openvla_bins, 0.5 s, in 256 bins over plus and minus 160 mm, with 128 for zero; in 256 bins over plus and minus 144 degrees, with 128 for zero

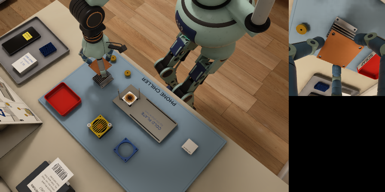R -154 -114 949, 1 46 89, -70 64 -32, 59, tips 0 -31 146, 35 20 146, -36 20 146. Base. Camera 888, -1 -46 -89

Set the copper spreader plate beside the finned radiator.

128 147 164 128 128 128 80 128 128 128 128 128 128 128 128 128 128 128 128
